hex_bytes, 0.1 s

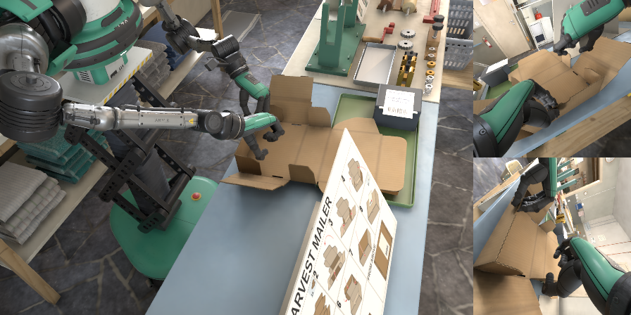R 33 677 665, 49 86 -16, 58 -18 80, 20, tips 17 22 106, 17 71 107, 6 44 74, -10 40 66, -21 39 59. L -17 721 820, -10 93 -34, -87 8 48, 0, tips 17 -39 123, 22 -52 125, 6 -50 123, -12 -48 120, -28 -49 109. Base. Camera 784, -6 73 69, 100 9 0

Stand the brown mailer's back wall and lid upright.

7AE7F38318027F57C1C937FA7CE80F7FB83A8148038008188008008107F9800811800800800800800800FED800800800800800800800800800800800800800800800800800800
